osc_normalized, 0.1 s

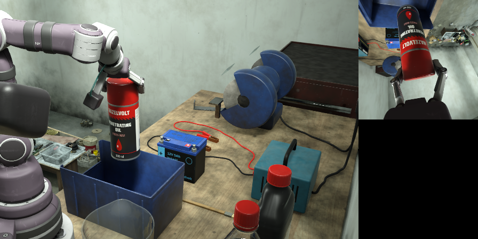R 214 100 297, 26 66 -70, -93 37 0, 64. Camera 94 -650 569, 28 86 -41, 95 -30 2

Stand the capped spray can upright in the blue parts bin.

[0.001, -0.004, -0.002, 0.000, 0.000, 0.000, -0.12]
